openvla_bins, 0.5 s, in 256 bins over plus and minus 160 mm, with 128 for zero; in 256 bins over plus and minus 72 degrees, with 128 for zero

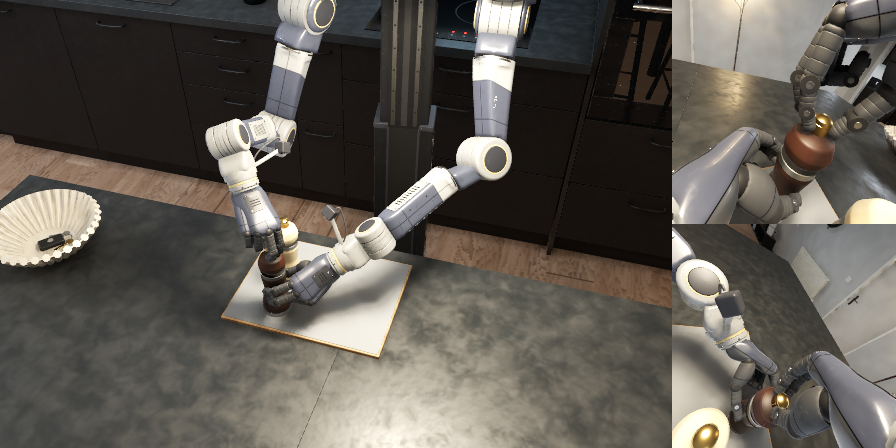R -134 51 1349, 3 75 66, 48 57 -67, 12, tips 15 32 124, 24 59 125, 6 60 125, -10 41 58, -21 40 53. L -127 130 1414, -73 21 65, 43 -60 67, 40, tips 16 -20 124, 23 -74 125, 6 -75 125, -10 -43 56, -22 -42 51. Base. Camera 2014, -3 -75 -66

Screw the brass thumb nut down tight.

129 128 128 131 204 193 0 128 128 128 128 128 128 128 128 128 128 129 127 128 129 127 128 128 128 128 128 128 66 128 128 128 128 128 128 128 128 128 128 128 128 128 128 128 128 128 128
